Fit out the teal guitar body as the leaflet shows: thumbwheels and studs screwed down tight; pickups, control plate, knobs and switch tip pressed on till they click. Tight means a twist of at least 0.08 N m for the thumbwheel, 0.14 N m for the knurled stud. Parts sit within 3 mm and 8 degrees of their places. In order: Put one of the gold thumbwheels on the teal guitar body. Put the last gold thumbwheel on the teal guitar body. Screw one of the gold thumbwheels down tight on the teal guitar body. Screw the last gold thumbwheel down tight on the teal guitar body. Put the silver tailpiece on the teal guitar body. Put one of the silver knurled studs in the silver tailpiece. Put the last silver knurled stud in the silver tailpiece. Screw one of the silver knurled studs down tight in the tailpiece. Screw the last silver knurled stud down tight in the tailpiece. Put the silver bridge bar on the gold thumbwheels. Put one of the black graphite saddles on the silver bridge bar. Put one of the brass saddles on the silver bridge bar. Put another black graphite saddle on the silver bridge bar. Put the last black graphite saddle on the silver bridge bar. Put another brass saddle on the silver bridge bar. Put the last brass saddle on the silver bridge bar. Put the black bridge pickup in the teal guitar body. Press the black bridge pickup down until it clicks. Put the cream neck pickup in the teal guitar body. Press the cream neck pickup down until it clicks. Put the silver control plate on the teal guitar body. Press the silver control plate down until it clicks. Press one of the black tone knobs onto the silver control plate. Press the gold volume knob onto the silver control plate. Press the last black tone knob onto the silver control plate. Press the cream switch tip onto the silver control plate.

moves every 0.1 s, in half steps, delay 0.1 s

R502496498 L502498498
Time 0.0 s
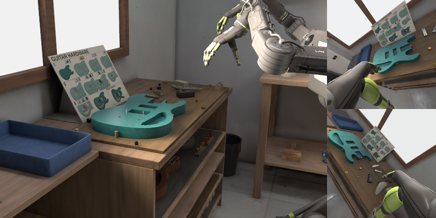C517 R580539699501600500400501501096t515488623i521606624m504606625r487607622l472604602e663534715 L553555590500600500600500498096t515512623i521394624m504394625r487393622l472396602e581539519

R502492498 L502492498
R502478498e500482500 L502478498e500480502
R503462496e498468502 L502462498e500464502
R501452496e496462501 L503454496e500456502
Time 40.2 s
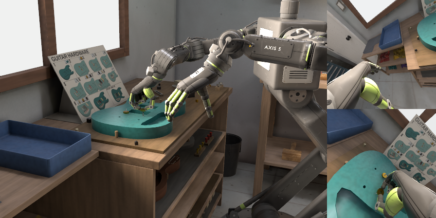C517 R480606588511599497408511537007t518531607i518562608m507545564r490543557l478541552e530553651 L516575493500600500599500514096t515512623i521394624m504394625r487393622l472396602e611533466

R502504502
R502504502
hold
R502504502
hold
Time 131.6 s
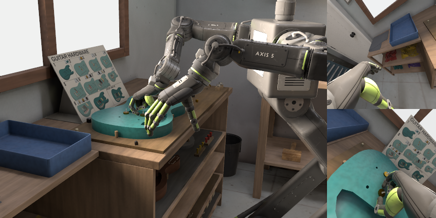C517 R479611587502600500402502522016t516525606i517567608m507545563r490542556l478541551e520528652 L504575466499600500599501514096t515512623i521394624m504394625r487393622l472396602e599533439

R500498500498392500500i500500501e528478566
R500498500498400500500
R498498500498420500500i500499501e512468516
R498498500498448500500
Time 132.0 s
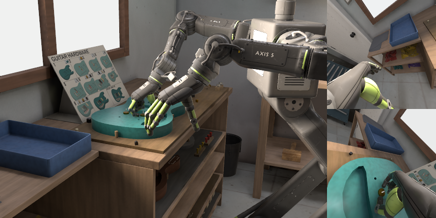C517 R480611587501600501416502446015t516526606i517567608m507545563r490542556l478541551e524522662 L504575466499600500599501514096t515512623i521394624m504394625r487393622l472396602e599533439

R500498500498464500500
R500498500498468500500e499466478
R500500502500470500500
R500498502500470500500e499494494
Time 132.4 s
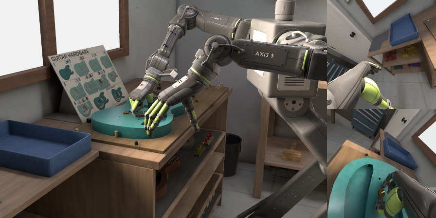C517 R479611587502600500434501425014t516526606i517566608m507545563r490543556l478541551e524515657 L504576466499600500599501514096t515512623i521394624m504394625r487393622l472396602e599533439

R500498502500470500500
R502500502500466500500
R504500501500454500500e508600547
R504500501500444500500e507610535
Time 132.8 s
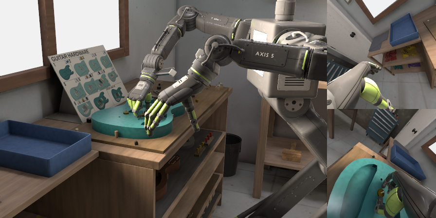C517 R479611586501600500454501411014t516526606i517566608m507545563r490542556l478541551e525528665 L504575466499600500599501514096t515512623i521394624m504394625r487393622l472396602e599533439

R501498504498440500500t500501500e505596511
R502498502500434500500i500501500e500590488
R502500502500416502500m500500501r500500501l500500501
R504504501500396500500m500499505r500500503
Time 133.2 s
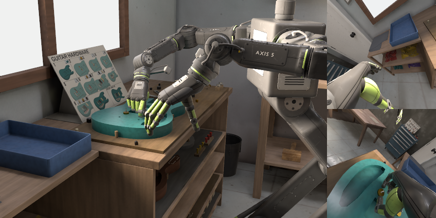C517 R479611587501600500499500400014t517527607i517567608m507545563r490542556l478541551e524547662 L504575466499600500599501514096t515512623i521394624m504394625r487393622l472396602e599533439

R504498499500386500500i500501500m500499507r500499503l501497503
R504498499500388500500
R504498501500410500500r500500502l501498503
R504496503502438500500r500500502
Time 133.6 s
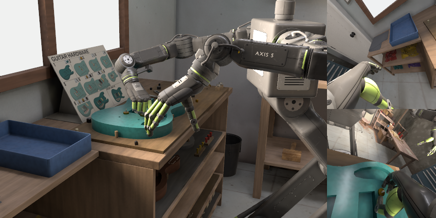C517 R479612586502600499571498430014t517527606i517567608m507544569r490542559l479539554e518550640 L504576466499600500599501514096t515512623i521394624m504394625r487393622l472396602e599533439

R501496504504468503500t501500500
Rm500500501r500499503l500500501
Rm500500503r500498503l500500502
R502498502500500500500r500498503
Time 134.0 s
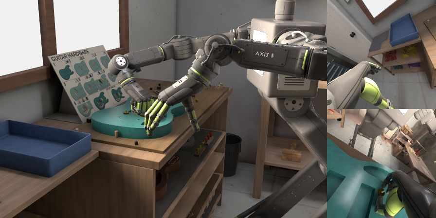C517 R480611587501600500584499446014t517527606i517567608m507544570r490541562l479539556e517549635 L504575466499600500599501514096t515512623i521394624m504394625r487393622l472396602e599533439

Rm500500503r500500502
Rr500500502l501500502
hold
Rt500501500i500499500r500500502l500500502
Rt500505500i500495500
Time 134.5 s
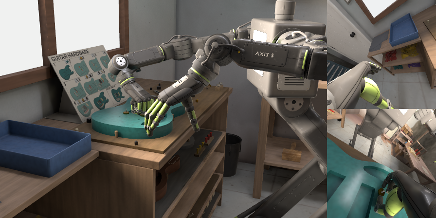C517 R480611586501600500584499446013t517527606i517567608m507544574r490540566l479539559e517549635 L504575466499600500599501514096t515512623i521394624m504394625r487393622l472396602e599533439

hold
Ri501495500
Rt500498500i501495500
Ri500499499
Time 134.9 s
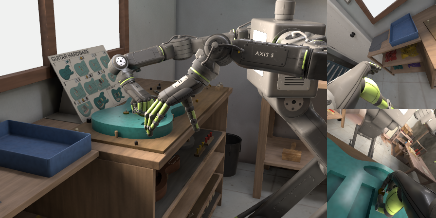C517 R479611587501600500584499446008t517530607i518562608m507544574r490540566l478539559e517549635 L504575466499600500599501514096t515512623i521394624m504394625r487393622l472396602e599533439

Rt500502498i500497498m500500499r500500499l501501499
Rt501506497i501494496m500500497r500500497l501500497
Rt501508496i502493496
R502498502500514500500i501493497m500500497r500500497l501500497
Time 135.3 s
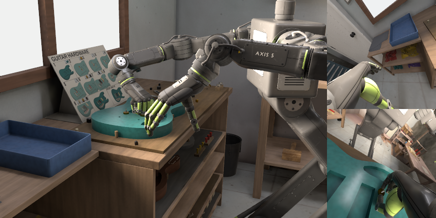C517 R479611586501600500584499446008t518530606i518562607m507544571r490540564l479539557e517549635 L504575466499600500599501514096t515512623i521394624m504394625r487393622l472396602e599533439

R502498502500538500500t500508497i501491496m500500497r500500497l501501497e506500545
R502500502500570502500m500500497
R500500502500598502500m500500497r500500497l500500498e526500608
R500500502500608500500m500500497r499500497l500500498
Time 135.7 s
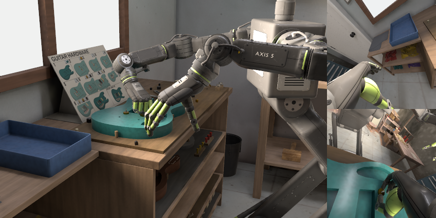C517 R479611587500600501550501413007t517531606i518562607m507544568r491540561l479540554e520549652 L504575466499600500599501514096t515512623i521394624m504394625r487393622l472396602e599533439

R500500502498606500500e532482591
R500500502498598500500m500500497r500501497l500501498e527462572
R500500502498580500500
R500500502498566500500
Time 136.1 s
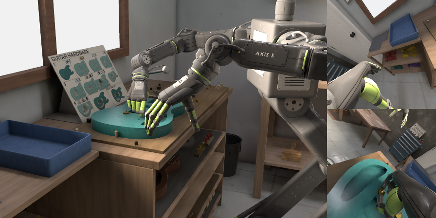C517 R479611587501600500481501402007t517531607i518562607m507544564r490541558l479540552e526543667 L504575466499600500599501514096t515512623i521394624m504394625r487393622l472396602e599534439

R500500502500560500500t501508496m500501498r499501499l500501499
R500500502500560500500
R500500502500560500500e503488504 Le500498500
R500500500500558500500r500502499
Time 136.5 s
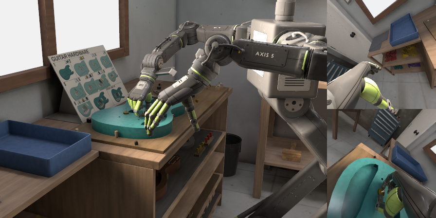C517 R479611587502600500441501419008t517531607i518562608m507545563r490541557l478541551e527537670 L504575466499600500599501514096t515512623i521394624m504394625r487393622l472396602e599533439

R500500502500558500500
R500500502500566500500
R500500502502580500500
R500500502502592502500
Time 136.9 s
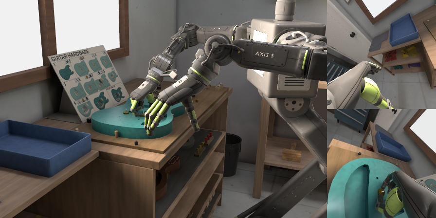C517 R480611587502600499410502457008t517531607i518562608m507545563r490543556l478541551e526541668 L504575466499600500599501514096t515512623i521394624m504394625r487393622l472396602e599533439

R500500502500604502500
R500500502500614500500e466526419
R500500502502618500500
R500500502502618500500e473528400
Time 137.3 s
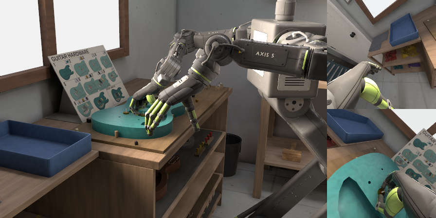C517 R480611587501600498406501535008t516531607i518562608m507545563r490543556l478541551e520547653 L504575466499600500599501514096t515512623i521394624m504394625r487393622l472396602e599533439

R502500502502618498500e477514396
R502500502502620498500e481490397
R502500502502620498500e485476397
R502500502502616498500e492470406
